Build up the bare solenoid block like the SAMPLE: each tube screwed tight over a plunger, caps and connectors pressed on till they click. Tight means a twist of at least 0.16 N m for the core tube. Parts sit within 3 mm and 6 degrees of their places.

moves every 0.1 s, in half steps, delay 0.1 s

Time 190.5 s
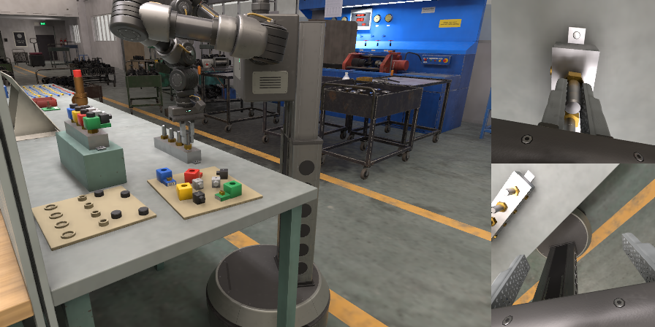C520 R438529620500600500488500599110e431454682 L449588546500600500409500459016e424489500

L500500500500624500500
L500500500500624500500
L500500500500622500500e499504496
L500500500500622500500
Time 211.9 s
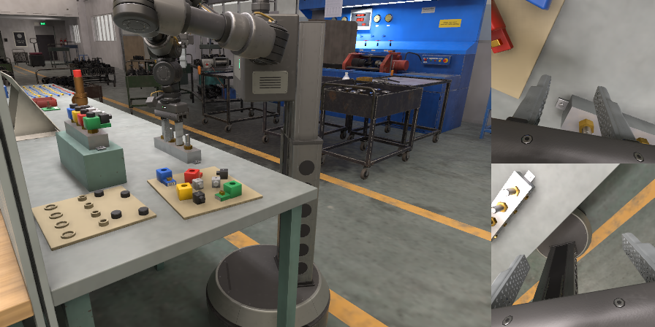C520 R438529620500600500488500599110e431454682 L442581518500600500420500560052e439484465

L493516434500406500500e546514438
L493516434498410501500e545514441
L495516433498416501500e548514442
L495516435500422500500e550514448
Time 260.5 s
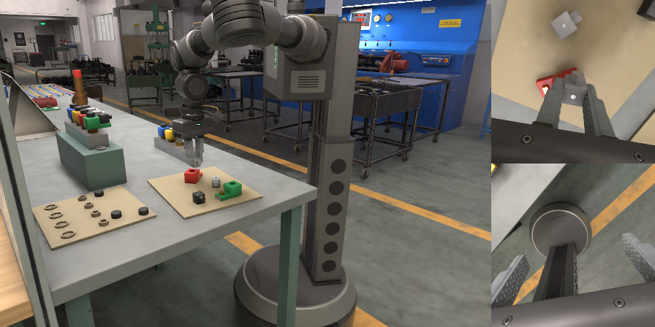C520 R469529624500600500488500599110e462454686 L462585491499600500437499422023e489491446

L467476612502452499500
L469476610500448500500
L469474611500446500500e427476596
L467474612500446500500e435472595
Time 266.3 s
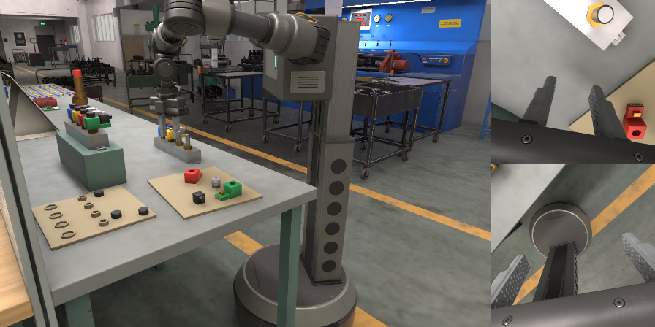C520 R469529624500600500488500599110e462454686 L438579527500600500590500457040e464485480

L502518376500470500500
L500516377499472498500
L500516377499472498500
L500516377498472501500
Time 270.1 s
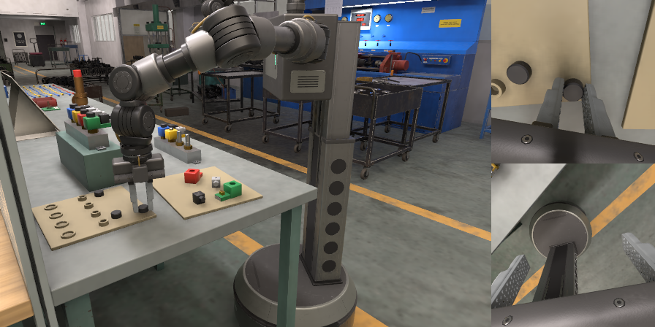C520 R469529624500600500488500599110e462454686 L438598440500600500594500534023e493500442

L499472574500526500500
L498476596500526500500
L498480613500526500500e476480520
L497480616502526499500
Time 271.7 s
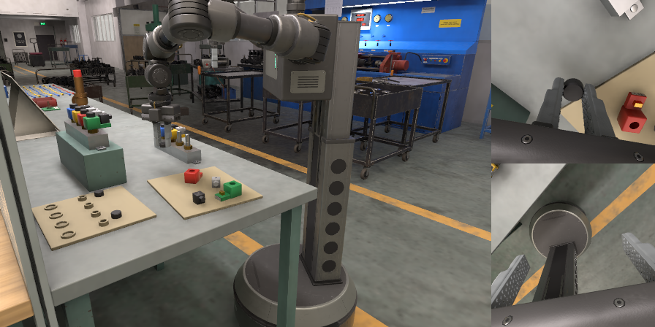C520 R469529624500600500488500599110e462454686 L434581522500600500594500467023e464488478

L492480615500526500500
L492480613502524499500
L492482615502524499500
L490486614500526500500
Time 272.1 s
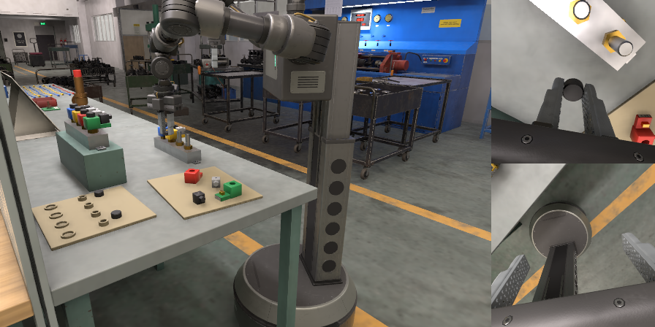C520 R469529624500600500488500599110e462454686 L433578542500600500588500453023e459486492

L490490610501526502500e483490604
L490494599501526502500
L493496574501526502500
L498498548500524500500
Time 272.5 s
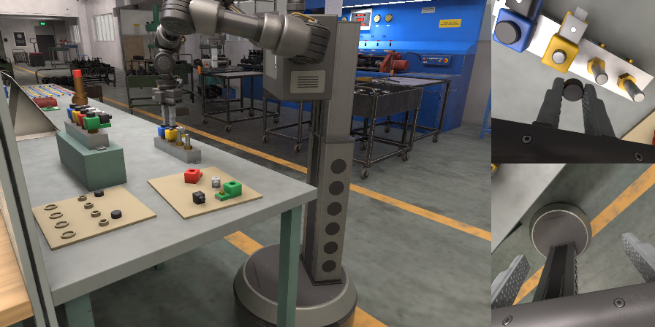C520 R469529624500600500488500599110e462454686 L431576563500600500579500438023e455484512

L499498520500516500500
hold
hold
L500500500
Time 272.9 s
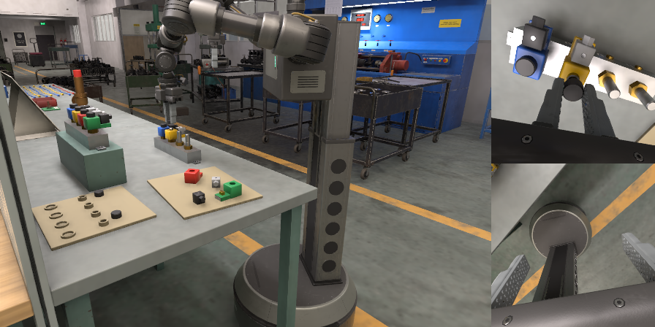C520 R469529624500600500488500599110e462454686 L431575570500600500571500429023e455484518

hold
L500506500
L500518500
L500524500
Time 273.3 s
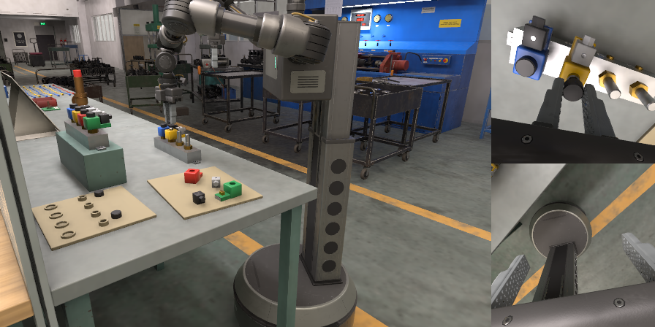C520 R469529624500600500488500599110e462454686 L431576570500600500571500429023e455484518

L500522500
L499516498
L500516500
L500516500
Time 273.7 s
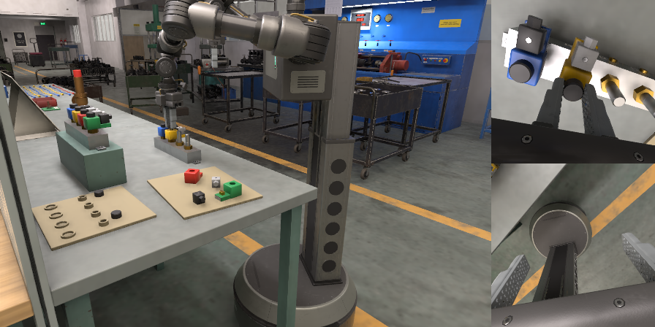C520 R469529624500600500488500599110e462454686 L431580570500600500571500429023e454487519

L500516500
L500514500
hold
L500508500
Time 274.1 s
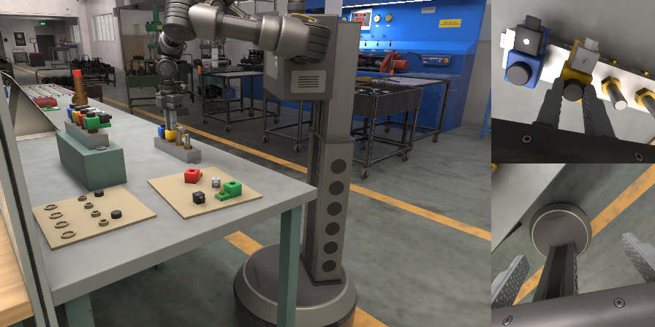C520 R469528624500600500488500599110e462454686 L431582570500600500571500429023e454488519

L500500500
L500496500
hold
hold
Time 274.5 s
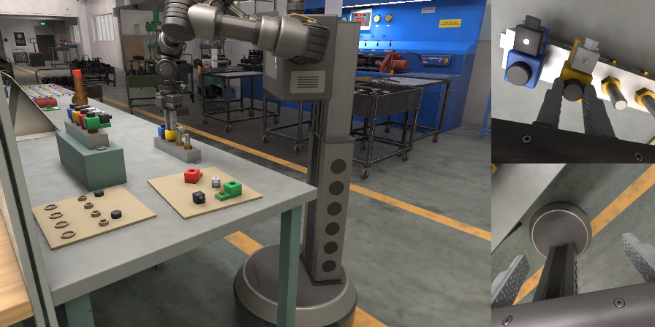C520 R469529624500600500488500599110e462454686 L431582570500600500571500429023e454488519

hold
hold
L500498500500500500511
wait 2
L500498500500500500518
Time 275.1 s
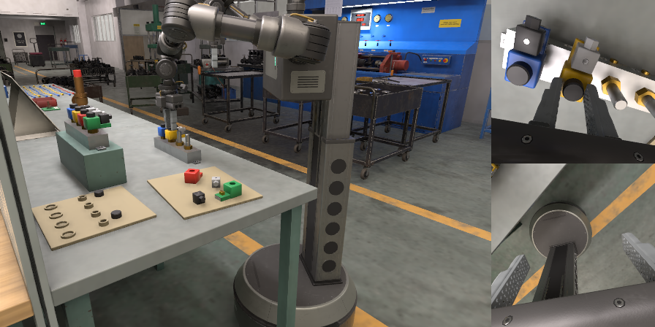C520 R469529624500600500488500599110e462454686 L431581570500600500571500429034e454488519

L499488498
L502474495500498500500
L508470482500492500500
L517474461500486500500
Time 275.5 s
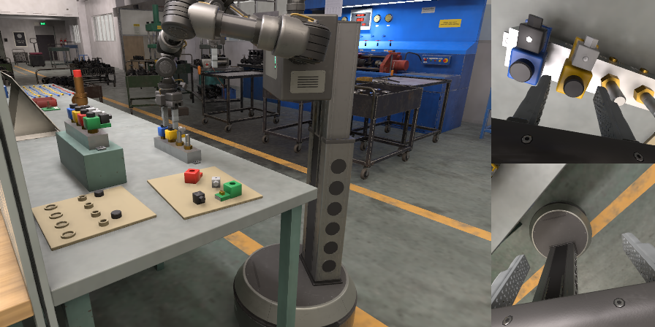C520 R469529624500600500488500599110e462454686 L431579569500600500571500430051e454486518

L526486431500482500500e510484427
L533496409500482500500e514488406
L539504394502482499500e520498393
L542504390501484497500e526500388
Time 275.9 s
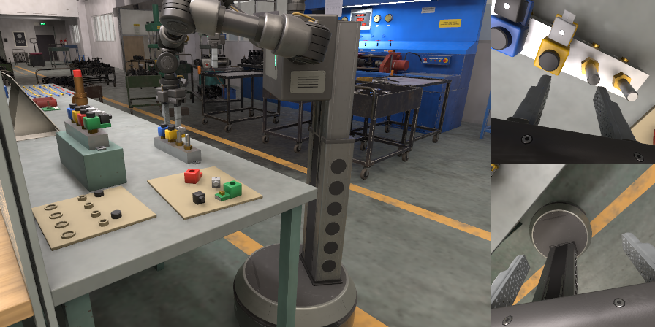C520 R469529624500600500488500599110e462454686 L436576555499600500579500439051e457483500

L544506390499484498500
L542508390499482498500
L543514392500482500500
L541522393500482500500
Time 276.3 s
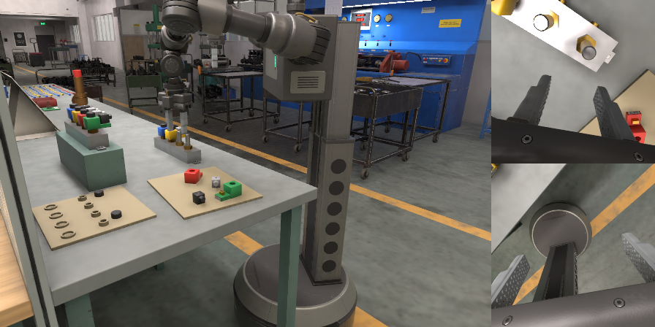C520 R469529624500600500488500599110e462454686 L444577534500600500586500449051e464485478

L541526393500482500500e551514408
L540526391499482498500
L541524393499482498500
L542526395499482498500
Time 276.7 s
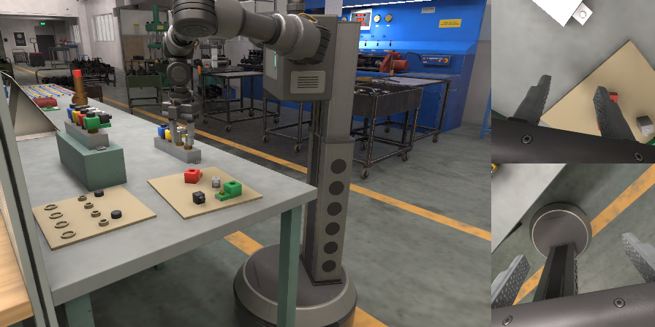C520 R469529624500600500488500599110e462454686 L452582513500600501591500459051e476488460

L539526398500482500500
L534522409498484501500
L526516431498484501500
L517510457500484500500
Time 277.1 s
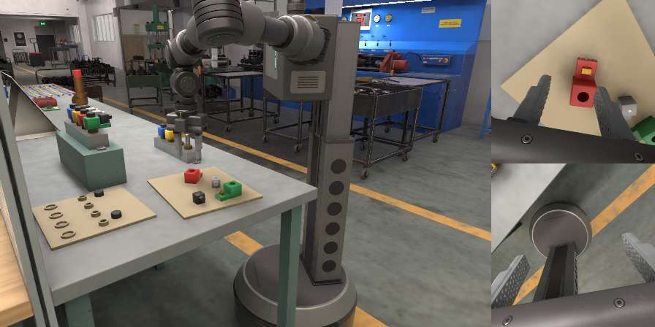C520 R469529624500600500488500599110e462454686 L458586495500600500595500469051e486492448

L507504480500488500500
hold
hold
hold
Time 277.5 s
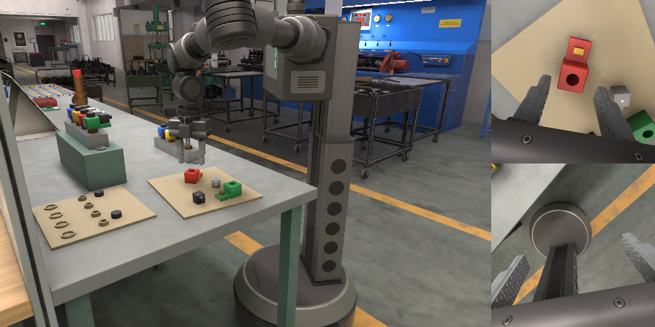C520 R469529624500600500488500599110e462454686 L461588490500600500597500477051e491493444

hold
L500512500
L500526500e491508506
L500542500
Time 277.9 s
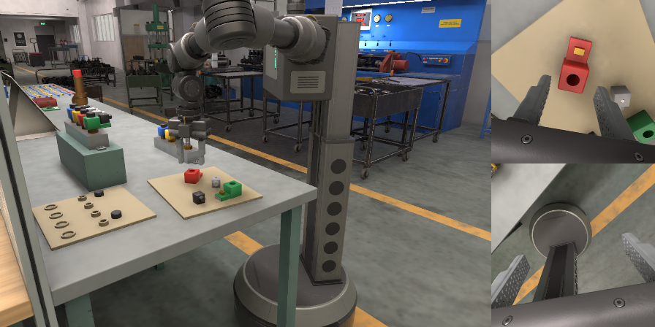C520 R469529624500600500488500599110e462454686 L460588490500600500597500477051e491494444

L500548500
L500542500
L500528500500498500500
L500512500
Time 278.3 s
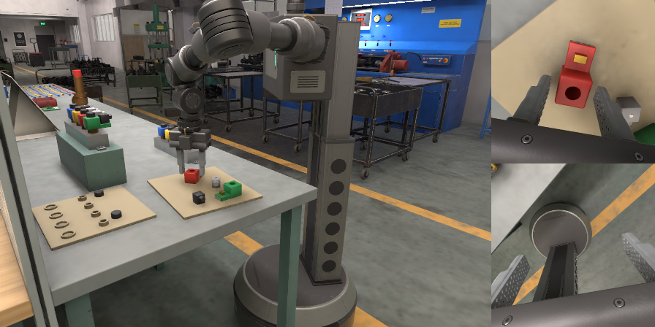C520 R469529624500600500488500599110e462454686 L460597490500600500597500477051e489498445

hold
hold
L502500499500500500460
L500500500500500500460
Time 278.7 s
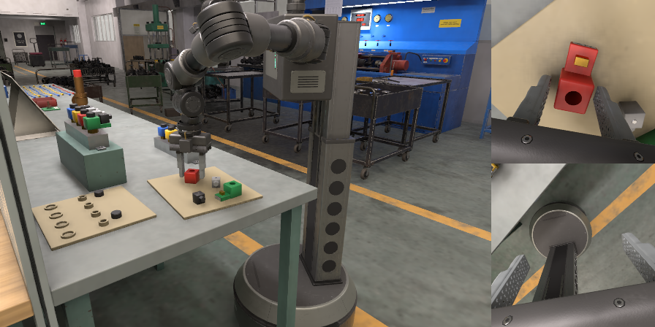C520 R469529624500600500488500599110e462454686 L460598490500600500597500477051e489499445

L500500500500500500460
L500500500500500500460
L500500500500500500490
L500500500500500500490
L500500500500500500490
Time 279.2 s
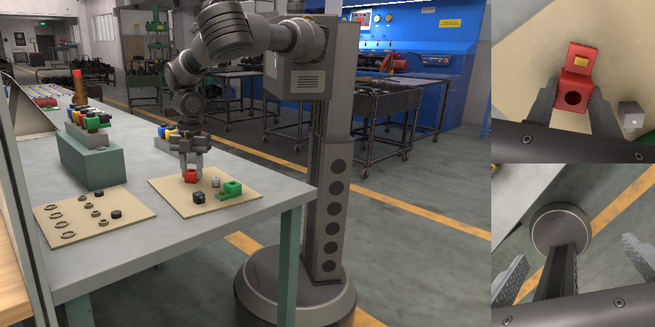C520 R469529624500600500488500599110e462454686 L460598490500600500597500478035e489499445

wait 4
L500488500
L500474504500502500500
L495460519500510500500
L488452539500518500500
L479450567500524500500
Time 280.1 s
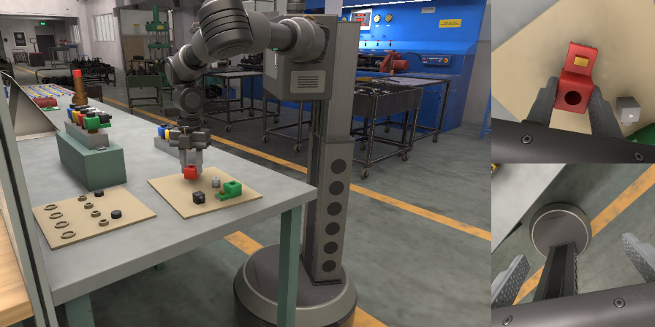C520 R469529624500600500488500599110e462454686 L460594491500600500597500475035e489497445

L473452588500524500500
L470454603500524500500e431462580
L468452603500524500500e435460584
L468452603500524500500e441458588
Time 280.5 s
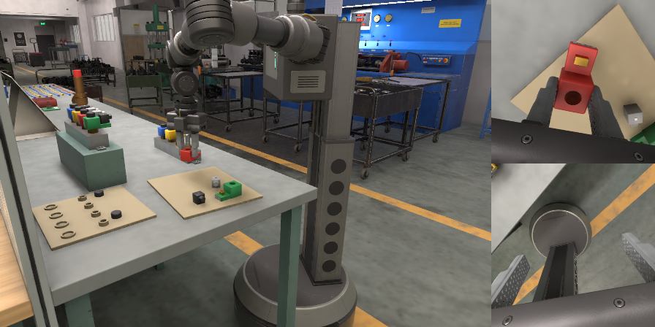C520 R469529624500600500488500599110e462454686 L455584509500600500591500458035e475488460

L470454603500524500500e447462588
L471458604500526500500e451466593
L469464605500526500500e456474593
L468478608502524499500e459484601
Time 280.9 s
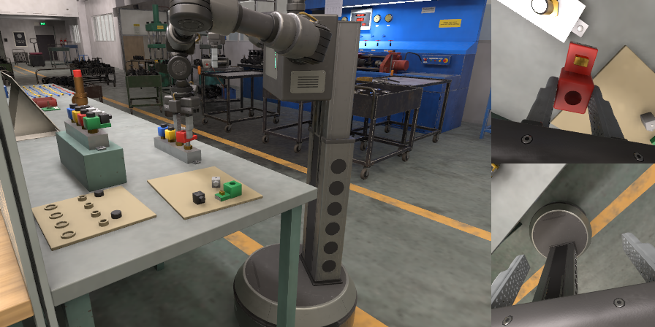C520 R469529624500600500488500599110e462454686 L449576526500600500584500445035e467483474

L468490608502524499500
L468498603500524500500
L472500595501524502500
L479500571501524502500
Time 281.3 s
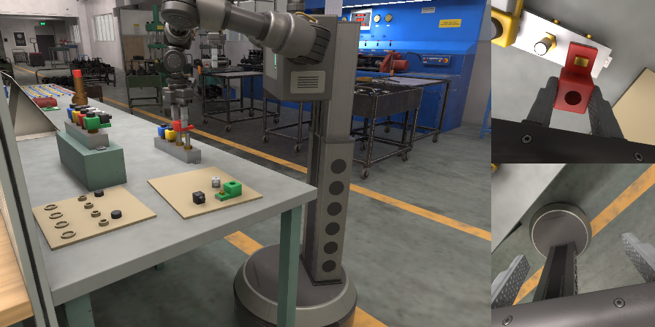C520 R469529624500600500488500599110e462454686 L442573550501600499572499430035e458481498

L486498546501522502500
L494498522500516500500
hold
hold
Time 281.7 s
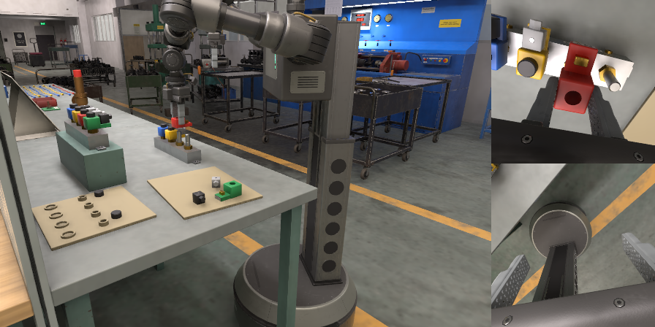C520 R469529624500600500488500599110e462454686 L440573558500600500563500422035e457481504

hold
hold
L501508497500498500500
L501518497
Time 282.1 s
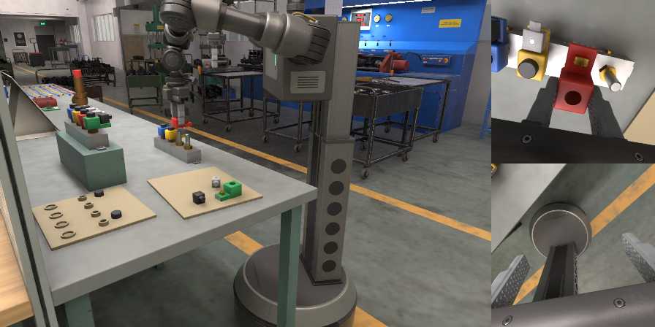C520 R469529624500600500488500599110e462454686 L440573558500600500562500422035e457481504

L501522497
L500518500
L500522500
L500530500
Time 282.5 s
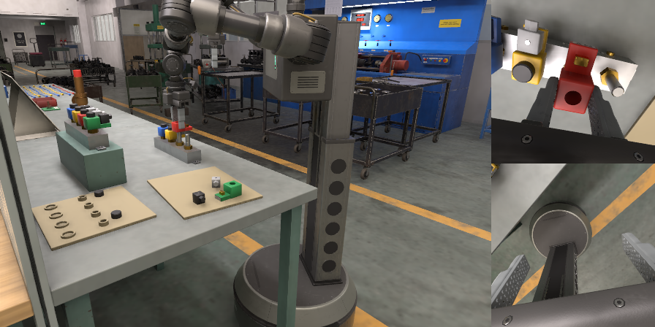C520 R469529624500600500488500599110e462454686 L440578558500600500563500422035e456485505

L500536500
L500536500
L502530499
L502522499
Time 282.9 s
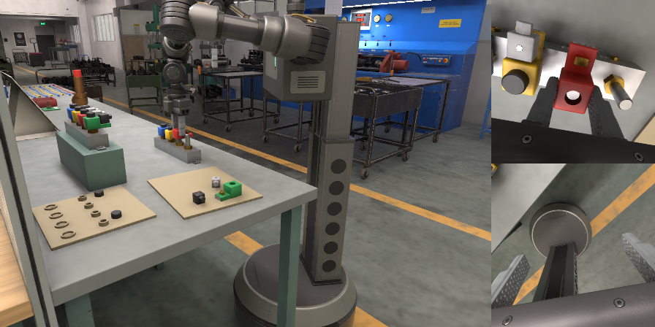C520 R469529624500600500488500599110e462454686 L440584558500600500563500422035e455489505

L502514499
L500508500
hold
hold
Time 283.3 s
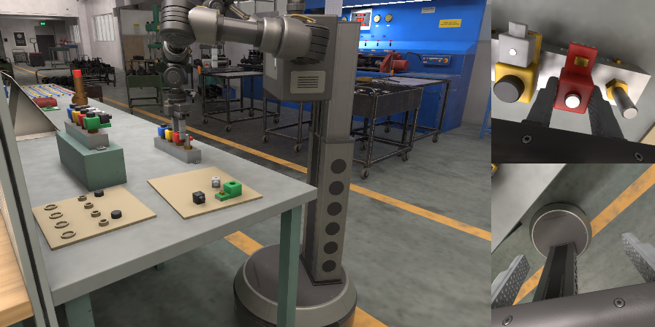C520 R469529624500600500488500599110e462454686 L440587558500600500563500422035e455491505

hold
L500500500500498500511
hold
hold
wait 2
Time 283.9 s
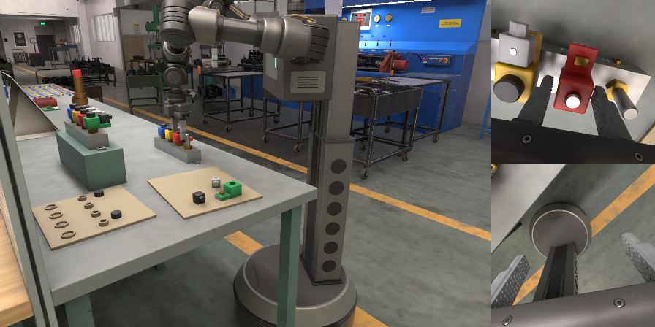C520 R469529624500600500488500599110e462454686 L440587558500600500564500423046e455491505

hold
L500492500
L500480500e503482497
L501464497500504500494e507466495
L502450495500508500500
L510452481500520500500
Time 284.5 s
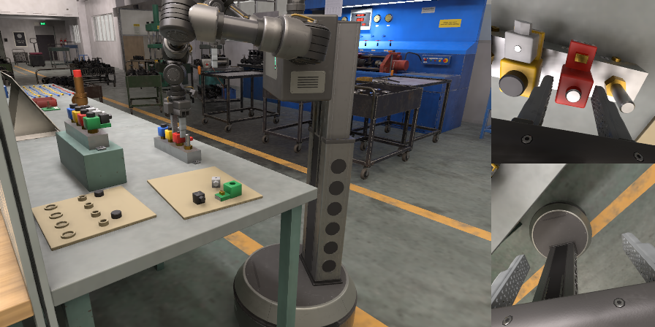C520 R469529624500600500488500599110e462454686 L440583558500600500562500422042e456486505

L520466459500534500500
L534486435500548500500
L543496414500560500500
L549500401500568500500
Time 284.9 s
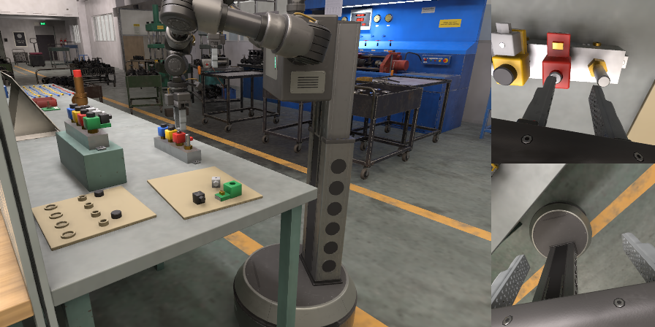C520 R469529624500600500488500599110e462454686 L444577551500600500545500411040e458482497

L551504397500574500500e539488404
L553510397499578498500e544492405
L552516399499582498500e547502408
L550522400499584498500e551512406
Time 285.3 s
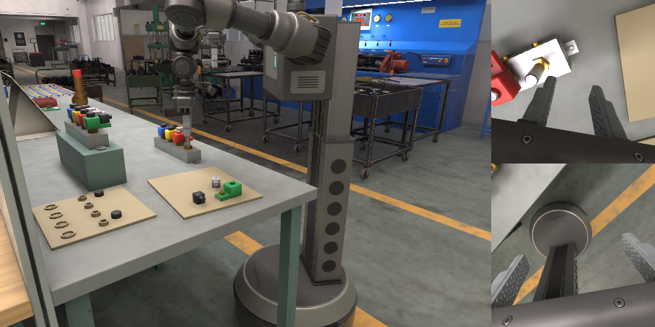C520 R469529624500600500488500599110e462454686 L453578531499600500498500400040e465480479

L550524400500586500500e557514410
L550524400500584500500e564518407
L550524400500584500500
L550524400499582498500
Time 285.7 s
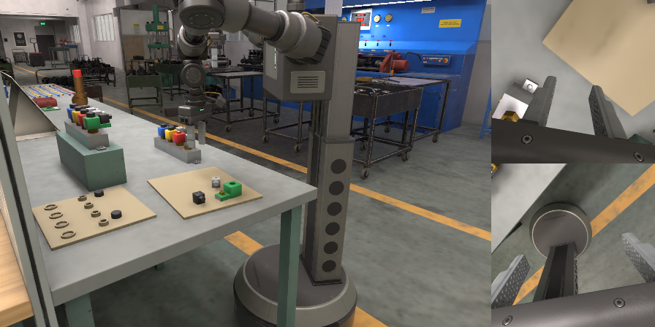C520 R469529624500600500488500599110e462454686 L463582511500600500444500417040e477482460

L550524400500580500500
L549524403500574500500
L545520409498568501500e599542424
L539518424497562499500
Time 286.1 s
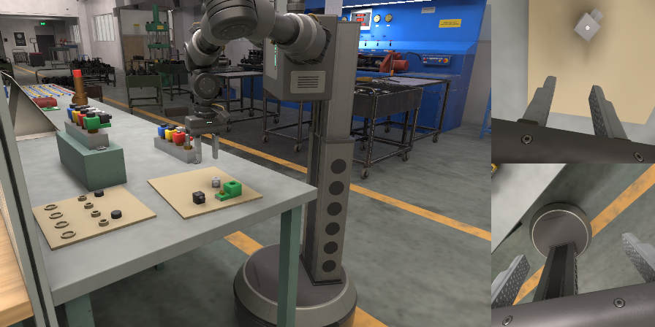C520 R469529624500600500488500599110e462454686 L473587492500600501410500457040e494489442

L527512448498554501500
L514506471500540500500
hold
L501500497
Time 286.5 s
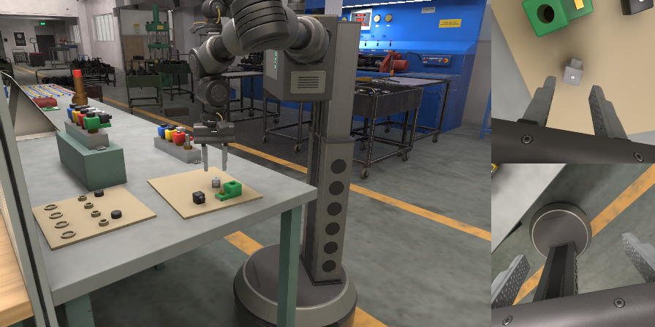C520 R469529624500600500488500599110e462454686 L478590480500600500400500493040e507494434

hold
hold
L500512500
L500524500
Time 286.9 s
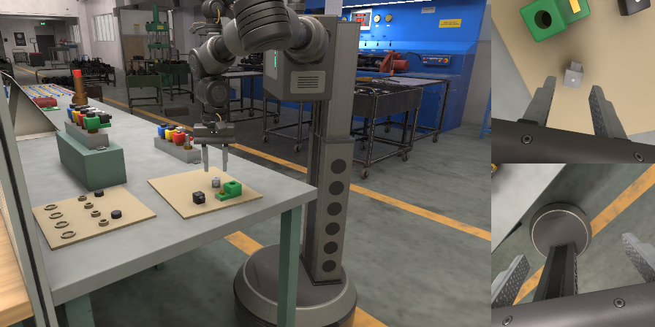C520 R469529624500600500488500599110e462454686 L479590480500600500400500495040e508494434

L500540500
L500544500
L500538500e496530500
L500526500e496526501
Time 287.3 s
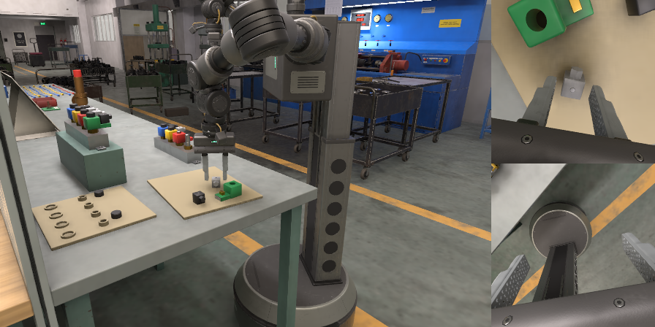C520 R469529624500600500488500599110e462454686 L479598480500600500400500495040e506500434

Le500516500
hold
hold
L500500500500500500460
hold
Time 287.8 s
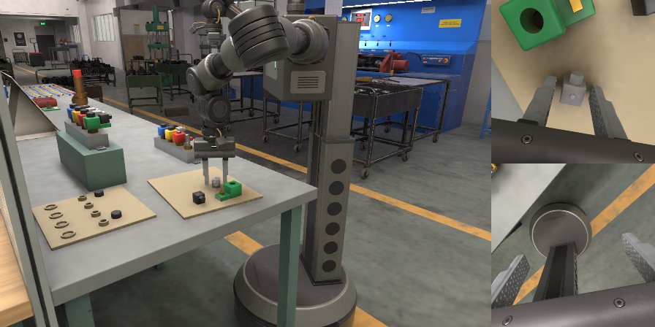C520 R469529624500600500488500599110e462454686 L479600480500600500400500495040e506502434

hold
hold
hold
hold
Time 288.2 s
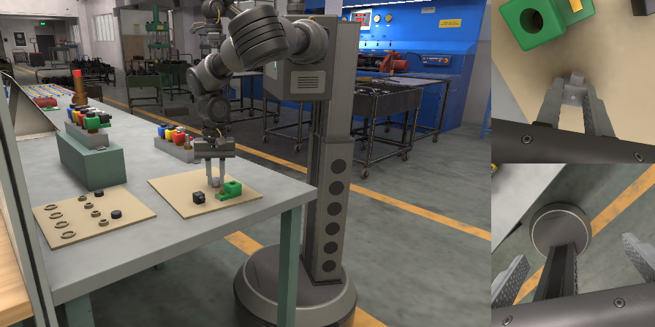C520 R469529624500600500488500599110e462454686 L479600480500600500400500495023e506502434

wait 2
L501486502
L498472505500496500500
L492460523500482500500
L484460545500464500500
L472462574498448501500
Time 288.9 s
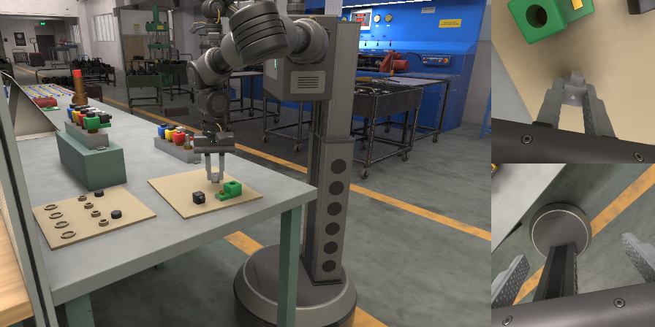C520 R469529624500600500488500599110e462454686 L478594483500600501401500487023e503498436

L463464597500440500500
L458464610500430500500e392464584
L458464610500424500500e398460590
L458464610500418500500e408462597
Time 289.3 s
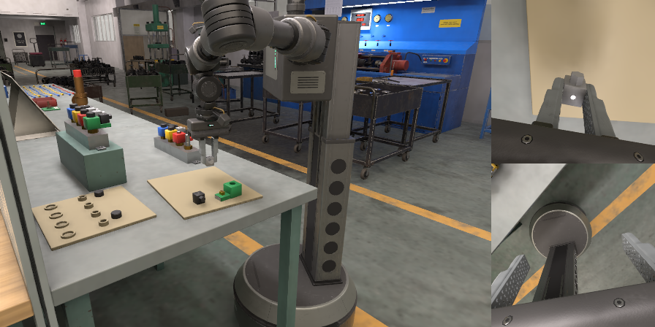C520 R469529624500600500488500599110e462454686 L470587501500600500415500447023e483492451

L459464611502414499500e419464599
L460466609502412499500
L458464610500412500500
L458466610500412500500
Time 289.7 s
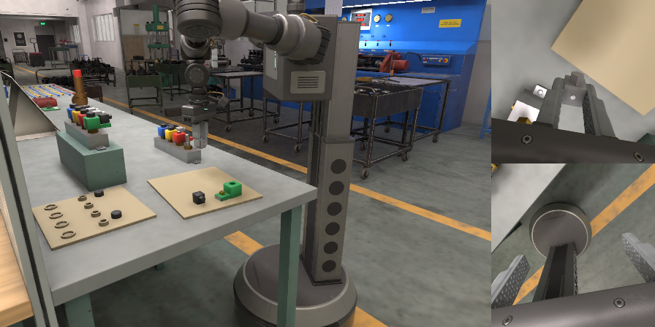C520 R469529624500600500488500599110e462454686 L462580522500600500457500410023e468485471

L456468610501412502500
L458478610501416502500e459482607
L459490611500420500500e465476616
L460498609500426500500e470484609
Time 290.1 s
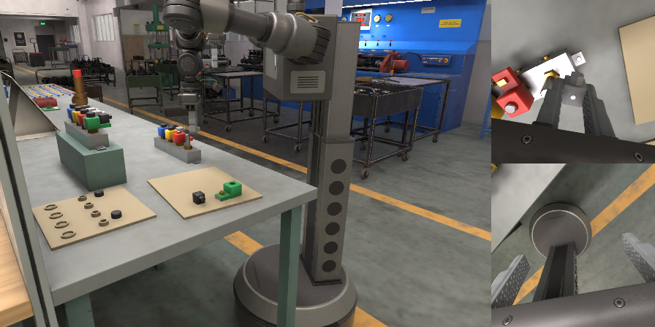C520 R469529624500600500488500599110e462454686 L454575544500600500514500401023e460481492

L460500600501432502500e477500598
L472502574501440502500e484510567
L483504548501450502500
L493504520503470501500
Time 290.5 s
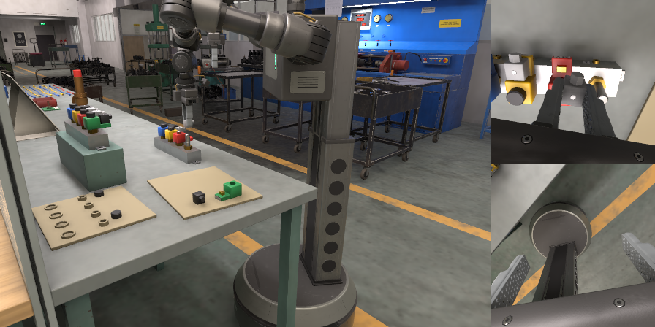C520 R469529624500600500488500599110e462454686 L448575561500600499552499414023e457481506

hold
L499500498500498500500
L500500500
hold
